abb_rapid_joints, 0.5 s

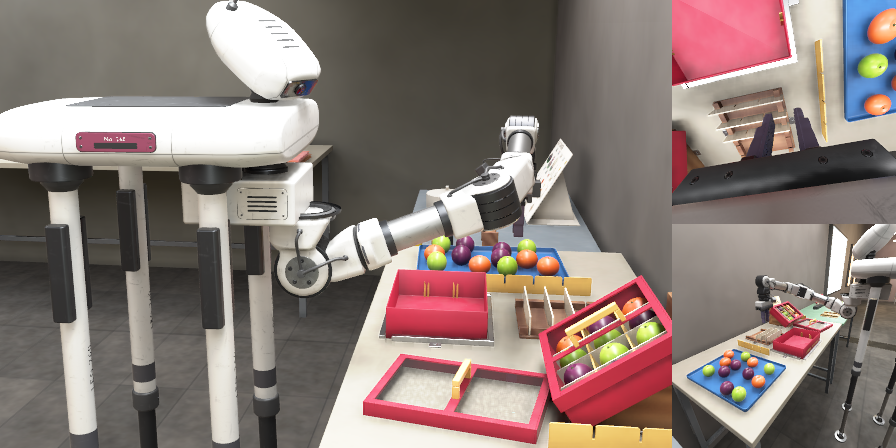R joints -2 108 -81 78 -74 102 -96, 658 387 1031, 0 0 -100, 2 100 0, 28. Torso joints 572. Base. Camera 493 -1426 1481, -13 96 -24, 99 13 -1
MoveAbsJ [-1.6,107.9,-80.8,78.0,-74.2,102.3,-96.4], vmax, fine, tool0;
g_MoveTo 27.9;
Set_torso [571.8];
Set_base [0.0,0.0,0.0];

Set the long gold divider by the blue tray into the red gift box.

MoveAbsJ [-18.1,102.0,-88.9,51.4,-81.9,97.9,-108.4], vmax, fine, tool0;
Set_base [-0.1,0.0,0.0];
